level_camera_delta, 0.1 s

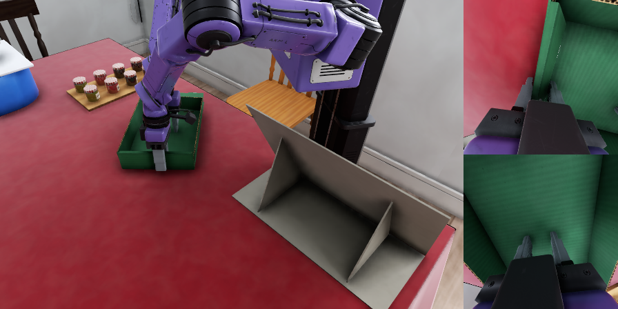R -204 635 863, 0 100 0, -100 0 0, 40. L -195 629 690, -1 99 -14, 1 14 99, 33. Base. Camera 649, 0 66 75, 100 0 0

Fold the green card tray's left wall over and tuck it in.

R499508500500500500499 L499501492498499500493 B500500500
